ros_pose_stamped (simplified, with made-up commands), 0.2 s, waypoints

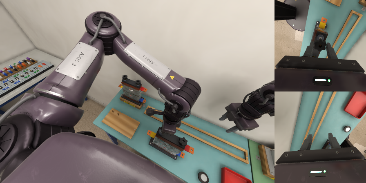R 519 -261 265, 0 0 -100, -87 -50 0, 52. L 351 6 266, 0 0 -100, 97 24 0, 39. Base. Camera 124 35 778, 56 31 -77, 48 -88 0
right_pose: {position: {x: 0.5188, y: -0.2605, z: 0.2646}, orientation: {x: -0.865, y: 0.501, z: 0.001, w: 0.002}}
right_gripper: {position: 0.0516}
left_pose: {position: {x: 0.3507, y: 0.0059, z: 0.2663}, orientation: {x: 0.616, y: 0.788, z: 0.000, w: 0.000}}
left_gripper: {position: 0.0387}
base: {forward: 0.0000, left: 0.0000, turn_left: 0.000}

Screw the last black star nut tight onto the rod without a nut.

right_pose: {position: {x: 0.5187, y: -0.2606, z: 0.2646}, orientation: {x: -0.865, y: 0.501, z: 0.001, w: 0.002}}
left_pose: {position: {x: 0.3489, y: 0.0125, z: 0.2608}, orientation: {x: 0.616, y: 0.788, z: 0.000, w: 0.000}}
left_gripper: {position: 0.0005}
base: {forward: 0.0001, left: 0.0000, turn_left: 0.000}
